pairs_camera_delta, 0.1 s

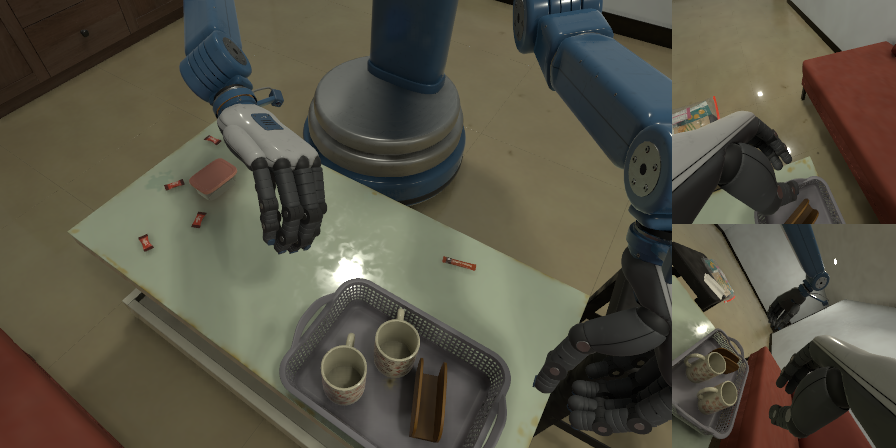R -71 16 676, 1 97 24, 74 15 -65, 31, tips 21 40 177, 30 93 178, 6 93 178, -18 94 173, -39 96 155. L 264 196 514, -54 62 57, -75 -66 1, 31, tips 21 -40 176, 30 -92 178, 6 -92 178, -18 -93 173, -39 -96 155. Camera 1265, -2 -62 -78

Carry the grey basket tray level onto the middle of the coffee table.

R: position x=+0 y=+2 z=+3 grip=+1 thumb thumb_x=+0 thumb_y=+0 thumb_z=+0 index index_x=+0 index_y=+0 index_z=+0 middle middle_x=+0 middle_y=-1 middle_z=+0 ring ring_x=+0 ring_y=+0 ring_z=+0 little little_x=+0 little_y=+0 little_z=+0 | L: position x=+0 y=+1 z=+3 thumb thumb_x=+0 thumb_y=+0 thumb_z=+0 index index_x=+0 index_y=+0 index_z=+0 middle middle_x=+0 middle_y=+0 middle_z=+0 ring ring_x=+0 ring_y=-1 ring_z=+0 little little_x=+0 little_y=+0 little_z=+0
